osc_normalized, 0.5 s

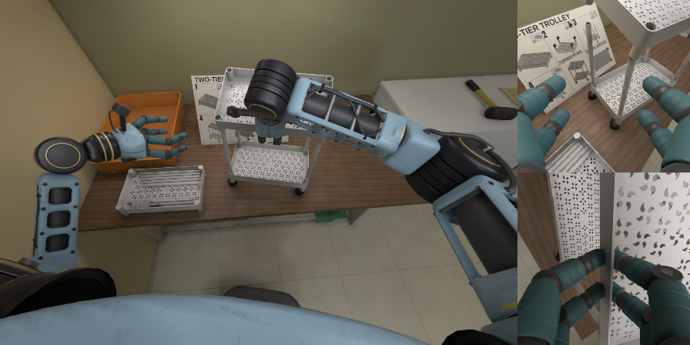R 513 33 367, 51 0 -86, 86 1 51, 0, tips 19 -4 130, 19 8 130, -19 7 130, -19 -5 129. L 469 288 363, 75 -52 -42, -57 -82 0, 70, tips 19 43 131, 19 -43 131, -19 -43 131, -19 43 131. Base. Head 8 56. Camera 124 12 748, 55 8 -83, 14 -99 0

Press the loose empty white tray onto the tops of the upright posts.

[0.059, 0.000, -0.017, -0.003, 0.162, -0.004, 1.00, 0.000, 0.000, 0.000, 0.000, 0.000, 0.000, 0.000, 0.000, 0.000, 0.000, 0.000, 0.000, 0.000, 0.000, 0.000, 0.000, 0.000, 0.000, -0.25, 0.000, 0.000, 0.000, 0.000, 0.000, 0.000, 0.000, 0.000, 0.000, 0.000, 0.000, 0.000, 0.000, 0.000, 0.000, 0.000, 0.000]
